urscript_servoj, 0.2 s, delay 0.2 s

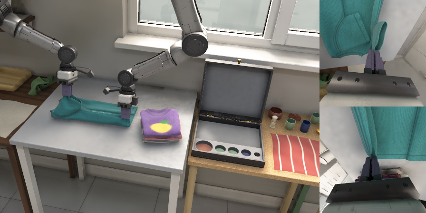R joints 13 26 -98 86 30 -59 -7, 59 -110 57, -29 1 -96, 96 -3 -29, 3. L joints 13 38 -92 102 31 -68 -14, 82 160 121, -30 1 -95, -95 3 30, 2. Torso joints 762. Base. Camera -1073 -414 895, 82 11 -56, 16 -99 4
servoj([0.2204, 0.4619, -1.7117, 1.4990, 0.5317, -1.0271, -0.1232]) # right
rq_move(248) # right
servoj([0.2186, 0.6603, -1.6037, 1.7870, 0.5470, -1.1796, -0.2371]) # left
rq_move(249) # left
set_torso([0.762])
set_base([0.000, 0.000, 0.0000])

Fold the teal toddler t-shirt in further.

servoj([0.2650, 0.4273, -1.6982, 1.3935, 0.7741, -1.0170, -0.2941]) # right
rq_move(255) # right
servoj([0.3021, 0.5942, -1.5726, 1.6072, 0.8185, -1.1786, -0.4294]) # left
rq_move(255) # left
